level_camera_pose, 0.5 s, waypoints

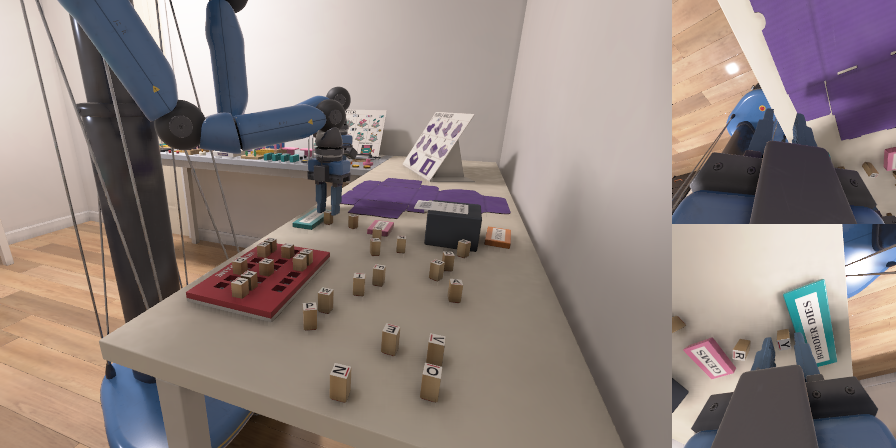R -15 248 843, 0 100 0, -87 0 49, 30. L 6 208 1105, 0 100 0, 61 0 -79, 30. Base. Camera 289, 1 32 95, 100 -2 0
R496562461500600500413500549030 L501552526500600500561500421030 B500500500

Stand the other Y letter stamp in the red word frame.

R496565461500600500413500549000 L501552526500600500562500421030
